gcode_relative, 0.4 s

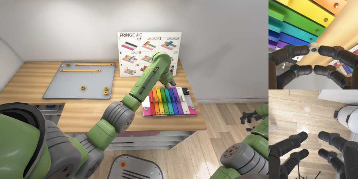R 423 -485 94, 0 0 -100, 91 42 -1, 18, tips 18 -17 147, 18 17 146, -18 17 146, -18 -17 146. L 607 -78 75, 28 -30 -91, 73 68 0, 13, tips 19 15 130, 18 -14 131, -18 -8 129, -18 8 129. Base. Camera 105 16 646, 58 14 -81, 24 -97 0

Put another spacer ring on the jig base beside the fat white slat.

T1 G91 G1 X0.0 Y0.0 Z0.0 A0.0 B0.0 C0.0 S18.2
T2 G91 G1 X11.6 Y-105.8 Z-0.2 A0.1 B0.1 C-8.5 S0.1
